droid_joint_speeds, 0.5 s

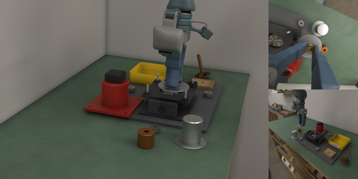R joints -23 32 107 11 40 -2, 507 236 140, -4 12 -99, -28 95 13, 23. Torso joints 256. Camera 40 1086 488, 53 -77 -36, -82 -58 4

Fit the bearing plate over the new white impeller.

[0.36, -0.01, -0.21, -0.04, 0.25, -0.30, 1.00, 0.000]
